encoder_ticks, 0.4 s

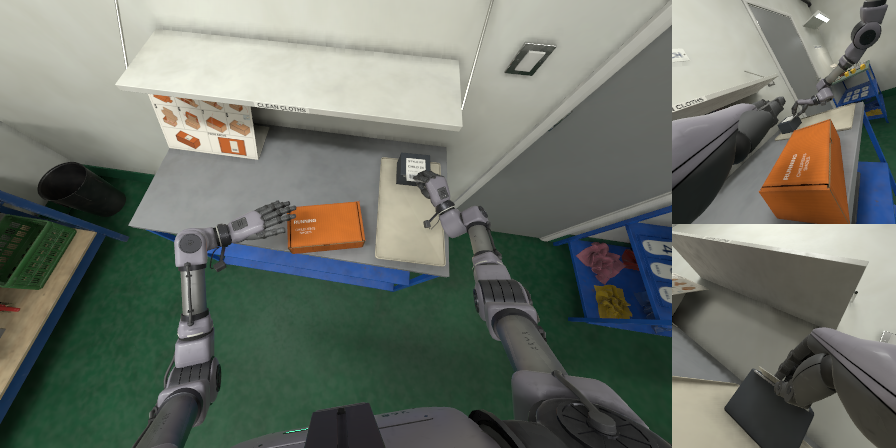R joints 22 27 42 147 -43 -126, 641 -385 87, 80 21 -55, 53 14 83, 0, tips 15 42 123, 21 55 126, 5 54 125, -11 50 122, -29 50 110. L joints 7 17 104 80 -80 -53, 466 145 166, 5 -53 -84, -37 78 -51, 30, tips 55 -104 75, 30 -143 96, 5 -154 102, -20 -144 97, -44 -120 89. Torso joints 595. Base. Head -8 69. Camera 216 -8 833, 36 -5 -93, -14 -99 0
2303,2355,2521,3723,1555,609,0,15,42,123,21,55,126,5,54,125,-11,50,122,-29,50,110,2129,2236,3232,2957,1139,1444,30,55,-104,75,30,-143,96,5,-154,102,-20,-144,97,-44,-120,89,595,0,0,2048,1957,2830

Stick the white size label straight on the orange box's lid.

2247,2371,2644,3710,1623,664,0,16,52,120,20,45,122,5,51,123,-11,48,121,-28,50,110,2130,2236,3232,2957,1139,1444,30,55,-104,75,30,-143,96,5,-154,102,-20,-144,97,-45,-122,85,595,0,0,2048,1958,2830
